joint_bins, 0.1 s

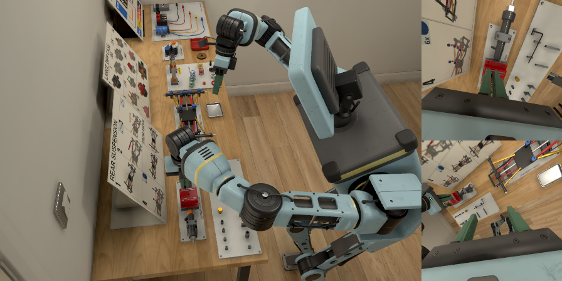R joints 147 63 -80 111 -68 99 -108, 452 -285 304, 21 21 -96, -28 -92 -27, 66. L joints 127 0 -90 58 -85 94 -32, 595 -18 119, -1 0 -100, -100 -1 1, 6. Torso joints 347. Base. Camera 603 755 1147, -8 -68 -73, -99 12 0

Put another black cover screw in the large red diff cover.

128 128 128 128 128 128 128 153 126 127 127 126 127 126 127 0 128 128 128 128
